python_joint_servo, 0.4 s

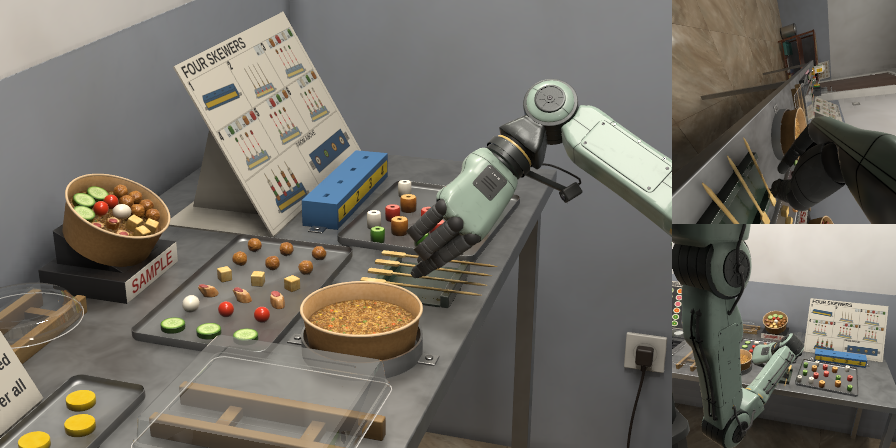R joints -10 -4 118 49 -90 -116, 463 234 60, 57 35 -74, -53 85 0, 3, tips 19 40 149, 21 72 150, 8 53 89, -14 48 79. Torso joints 636. Base. Camera -542 1154 672, 73 -56 -38, -62 -79 -2
arm.servo_j([-0.168, -0.074, 2.058, 0.864, -1.566, -2.028])
arm.gripper.move(0.003)
arm.move_thumb(0.019, 0.040, 0.149)
arm.move_index(0.021, 0.072, 0.150)
arm.move_middle(0.008, 0.053, 0.089)
arm.move_ring(-0.014, 0.048, 0.079)
torso.move(0.636)
base.move(0.000, 0.000, 0.000)

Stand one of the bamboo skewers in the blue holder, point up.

arm.servo_j([-0.164, -0.086, 1.983, 0.867, -1.511, -2.095])
arm.move_thumb(0.020, 0.040, 0.149)
arm.move_index(0.021, 0.072, 0.151)
arm.move_ring(-0.014, 0.048, 0.080)
